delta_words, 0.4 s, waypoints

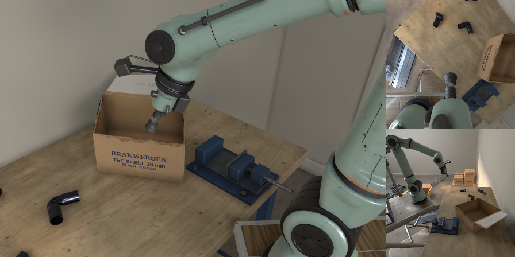R -64 397 598, -38 92 2, -33 -16 93, 40. Camera 731, 3 55 83, 100 -5 0

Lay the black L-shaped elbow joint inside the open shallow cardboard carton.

R left 107 down 95 away 46 tipaway 6 ccw 1 tipleft 9
